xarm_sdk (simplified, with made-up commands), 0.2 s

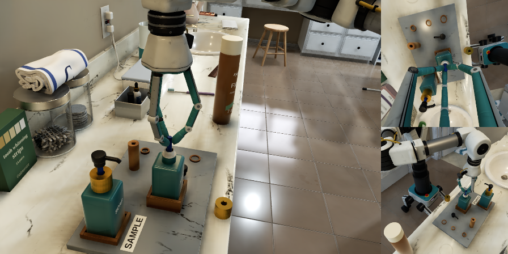R 598 -236 172, -4 1 -100, -71 71 3, 4, tips 0 -6 198, 10 6 199, -6 4 199. Base. Camera 504 241 497, 9 -85 -52, -99 -15 7
arm.set_servo_cartesian([598.0, -235.6, 172.0, 178.2, -1.2, -134.8])
arm.set_gripper_position(20)
arm.move_thumb(0.0, -6.3, 198.3)
arm.move_index(9.8, 6.2, 198.6)
arm.move_middle(-6.3, 4.2, 198.7)
base.move(0.0, 0.0, 0.0)

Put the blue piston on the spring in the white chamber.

arm.set_servo_cartesian([597.6, -236.5, 170.6, 178.2, -1.4, -134.9])
arm.set_gripper_position(0)
arm.move_thumb(0.0, -3.3, 197.3)
arm.move_index(5.8, 3.7, 197.6)
arm.move_middle(-1.9, 2.2, 197.1)
base.move(0.0, 0.1, 0.0)
